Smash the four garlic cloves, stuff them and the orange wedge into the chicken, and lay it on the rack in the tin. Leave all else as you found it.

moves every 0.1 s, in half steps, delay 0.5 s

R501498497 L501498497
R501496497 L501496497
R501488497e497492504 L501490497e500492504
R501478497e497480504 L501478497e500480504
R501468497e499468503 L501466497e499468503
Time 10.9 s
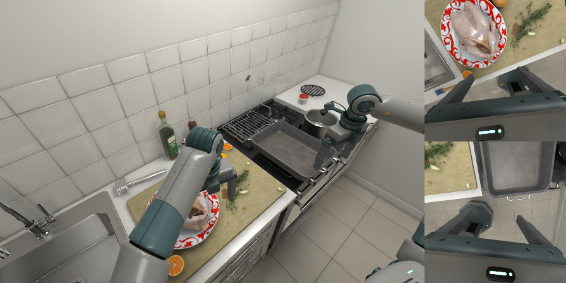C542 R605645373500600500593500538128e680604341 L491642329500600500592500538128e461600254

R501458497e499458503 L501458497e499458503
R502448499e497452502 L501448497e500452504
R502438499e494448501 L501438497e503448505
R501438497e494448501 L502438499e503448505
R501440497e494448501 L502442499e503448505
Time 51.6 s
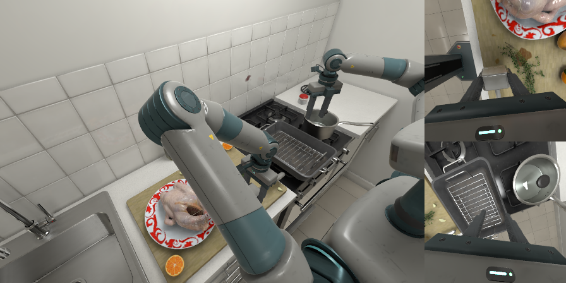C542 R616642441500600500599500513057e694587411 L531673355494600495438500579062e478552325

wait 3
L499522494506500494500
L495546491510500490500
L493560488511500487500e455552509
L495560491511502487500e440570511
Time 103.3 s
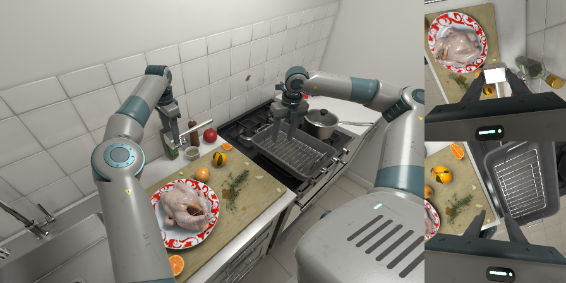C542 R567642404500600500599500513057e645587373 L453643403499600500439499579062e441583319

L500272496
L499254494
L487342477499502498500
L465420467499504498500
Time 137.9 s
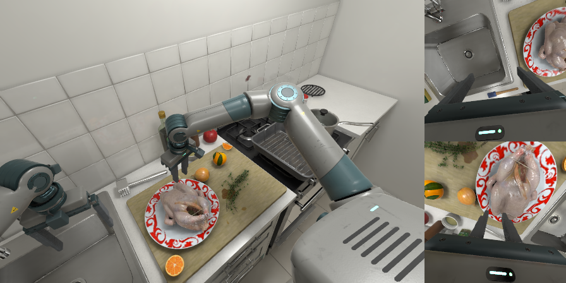C542 R457659379489599508435499424039e550584381 L399644311500600500588500547126e382591229

R495562519497510495500
R499536510501506497500
R502516503
hold
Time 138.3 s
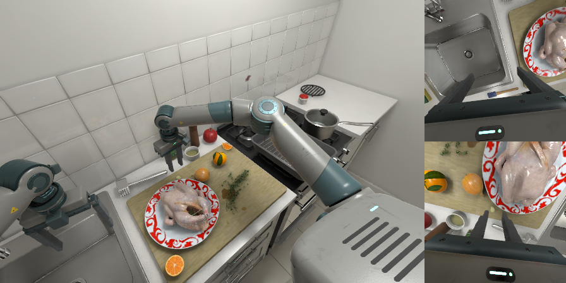C542 R451669394497600501427499432042e538596378 L399644311500600500588500547126e382591229

hold
hold
hold
hold
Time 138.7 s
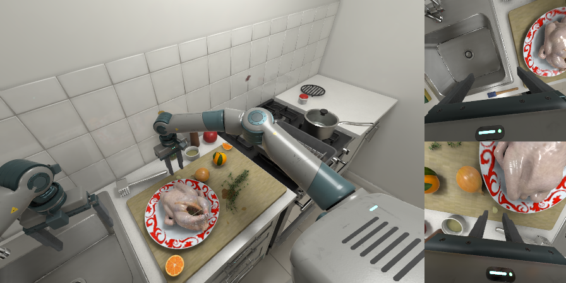C542 R450677397500600500423500436042e533602377 L399644311500600500588500547126e382591229

hold
R504498500
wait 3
R503518498498500501496
R503538498
R506552499
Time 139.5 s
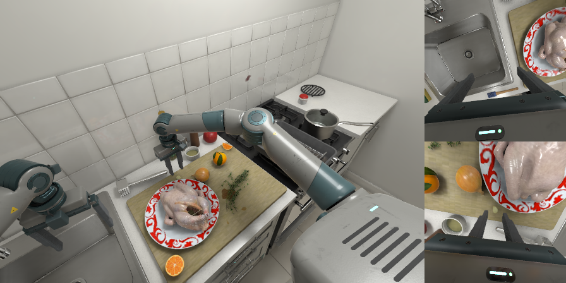C542 R450677397500600500423500436042e534602377 L399644311500600500588500547126e382591229

R504552500500500500496
R504548500
R503542498500500500496
R503526498
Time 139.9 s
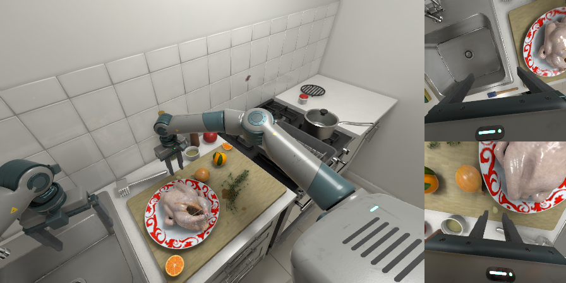C542 R450680397500600500423499436038e534603378 L399644311500600500588500547126e382591229

hold
hold
R503500498500500500496
hold
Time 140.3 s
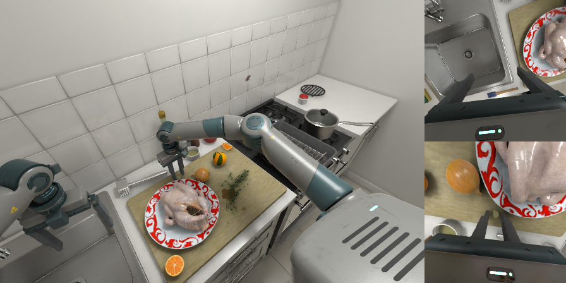C542 R451690397500600499423500436030e533609378 L399644311500600500588500547126e382591229

R503500498500500500496
hold
R503500498500500500496
hold
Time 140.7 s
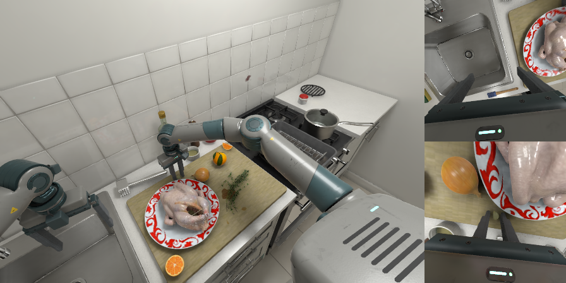C542 R451691397500600500423500436026e533610378 L399644311500600500588500547126e382591229

R503500498500500500496
hold
R503500498500500500496
hold
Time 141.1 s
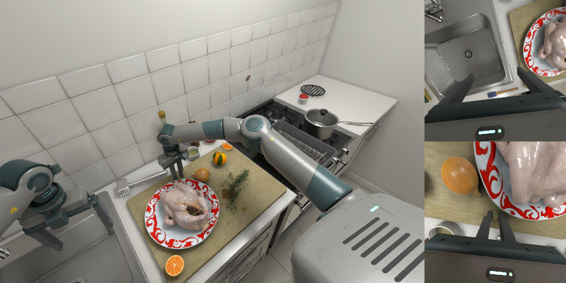C542 R451691397500600500423500436018e533609378 L399644311500600500588500547126e382591229

R503500498500500500496
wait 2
R503474498
R503446498501498502500
R502412499503494505500
R503394498506490506500
R506382494507486508500
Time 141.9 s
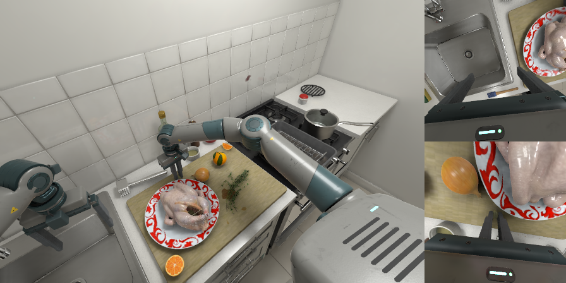C542 R451691397500600500423500436014e533609378 L399644311500600500588500547126e382591229

R510382485509484509500e530424497
R521402456510482510500
R533432424509482511500
R545464400509482511500
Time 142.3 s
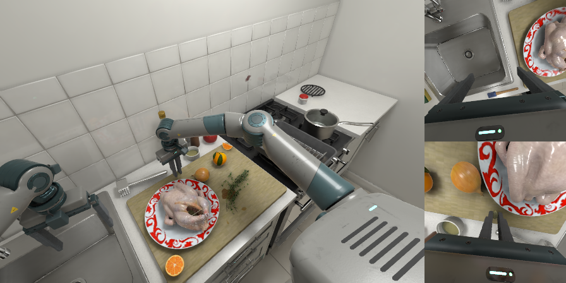C542 R450678397498600502425500433014e536602379 L399644311500600500588500547126e382591229

R551484389507482512500
R552494384506484510500
R553498381506484510500
R550500381506484510500
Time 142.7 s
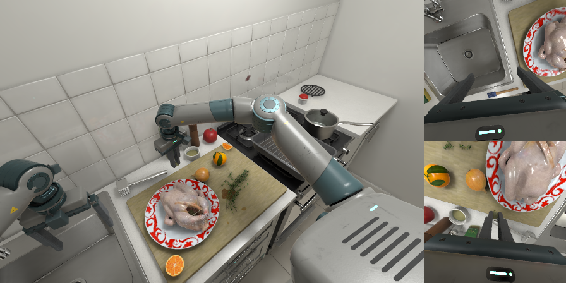C542 R453661390491599508433500426014e545588379 L399644311500600500588500547126e382591229

R550500383506484510500e524468494
R547500391505486509500
R544502402504488507500
R534518422501490506500
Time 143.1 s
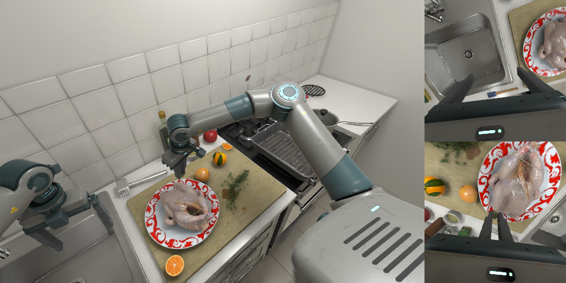C542 R462659370483598512441500419014e555580381 L399644311500600500588500547126e382591229

R526538444500492504500
R517552468
R508554486
R504536495
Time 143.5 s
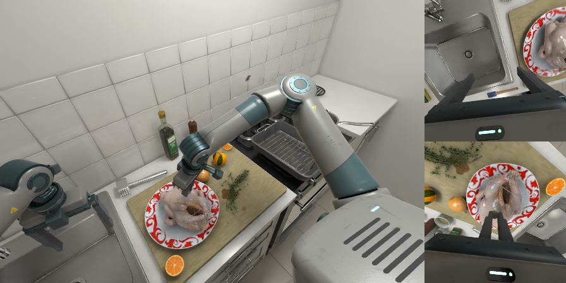C542 R469659351475596515449500414014e559574379 L399644311500600500588500547126e382591229

hold
hold
hold
hold
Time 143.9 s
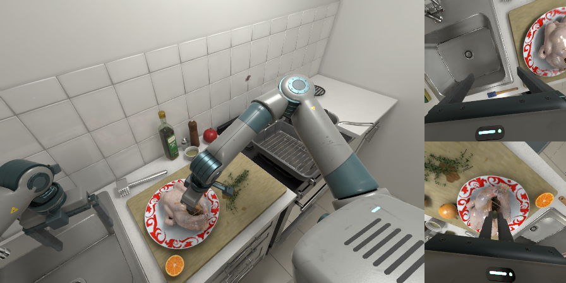C542 R472667343473595514452499412014e557577380 L399644311500600500588500547126e382591230

R502500499501500502510
R502500499501500502509
hold
R503498501
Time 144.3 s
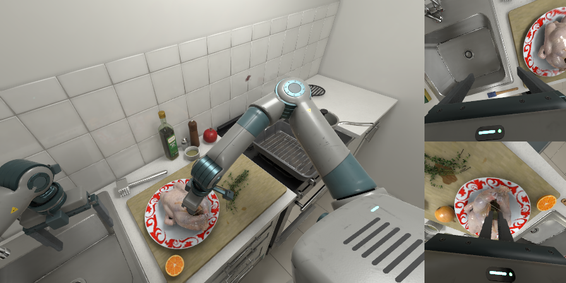C542 R473669343473595514452499412014e557579381 L399644311500600500588500547126e382591229

hold
hold
R503484501
R503458501e511474491
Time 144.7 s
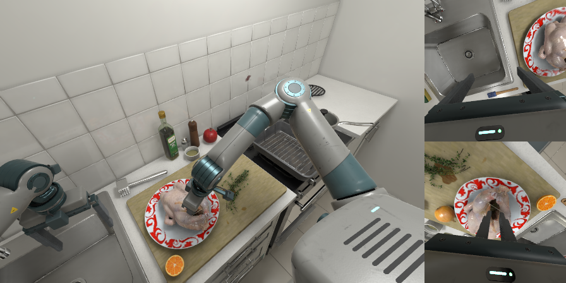C542 R472669343472595514452499412023e557579381 L399644311500600500588500547126e382591229

R512440518501500502508
R528440546505500504500
R544454579507502508516
R556470604506504510500
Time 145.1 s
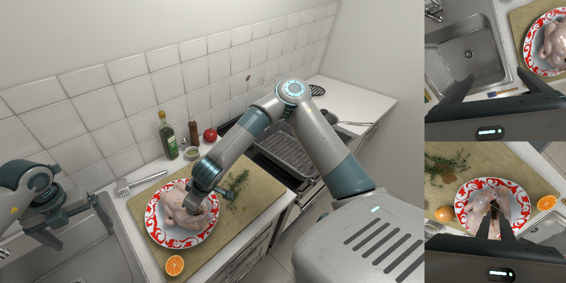C542 R472669343473595514452499412023e557578381 L399644311500600500588500547126e382591230

R561480617507504512509e622520530
R564484620507504512500e624524525
R562484616509504511510e621528520
R562484616509504511500e617532513
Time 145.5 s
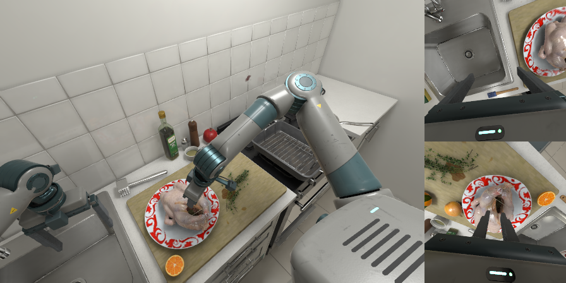C542 R476659350470594516452500413041e567574381 L399644311500600500588500547126e382591230

R562488619510504513506e612540509
R563490621510504513500e609542503
R563496621510504513500e603544500
R563500621509504511500e595546498
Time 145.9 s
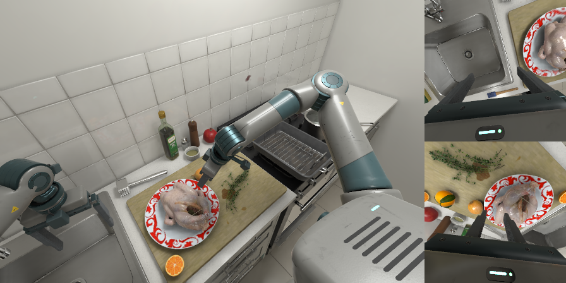C542 R487656372464591521449500414060e590578386 L399644312500600500588500547126e382591229

R562504619509504511500e588548494
R563508618509504511500e580548492
R563508618510504513500e574546489
R561508617510504513500
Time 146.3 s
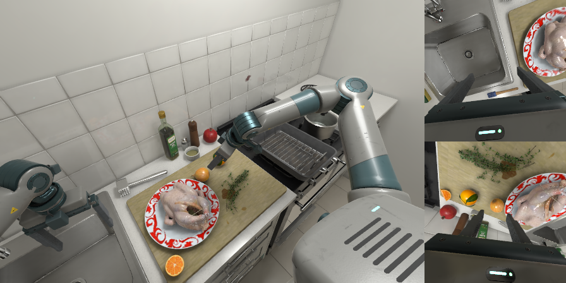C542 R498654393457587526448500415066e610585387 L399644311500600500588500547126e382592229

R557506610509504511500
R553506599508504510500
R545504585508502510500
R536502569507502508500
